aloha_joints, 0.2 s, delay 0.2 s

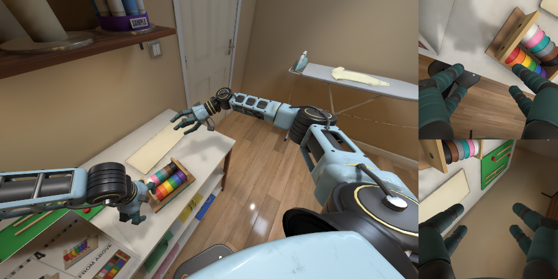R joints 73 47 -81 75 -39 56 78, 581 -106 1048, 12 89 -45, -34 46 82, 67, tips 18 -42 131, 19 42 132, -19 41 131, -19 -41 131. L joints 112 35 -124 130 -99 62 59, 365 102 958, 15 -1 -99, 81 -57 13, 66, tips 19 41 131, 19 -42 131, -19 -41 131, -19 41 131. Torso joints 752. Base. Camera 126 -34 1451, 62 -28 -74, -41 -91 0
[1.960, 0.616, -2.166, 2.272, -1.724, 1.089, 1.026, 0.59, 0.019, 0.041, 0.131, 0.019, -0.042, 0.131, -0.019, -0.041, 0.131, -0.019, 0.041, 0.131, 1.278, 0.814, -1.406, 1.305, -0.677, 0.973, 1.367, 0.60, 0.018, -0.042, 0.131, 0.019, 0.042, 0.132, -0.019, 0.041, 0.131, -0.019, -0.041, 0.131, 0.752, 0.000, 0.000, 0.000]

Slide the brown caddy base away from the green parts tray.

[1.914, 0.755, -2.236, 2.264, -1.837, 1.000, 0.201, 0.59, 0.019, 0.041, 0.131, 0.019, -0.042, 0.131, -0.019, -0.041, 0.131, -0.019, 0.041, 0.131, 1.277, 0.813, -1.406, 1.303, -0.677, 0.973, 1.365, 0.60, 0.018, -0.041, 0.131, 0.019, 0.042, 0.131, -0.019, 0.042, 0.131, -0.019, -0.041, 0.131, 0.752, 0.000, 0.000, 0.000]
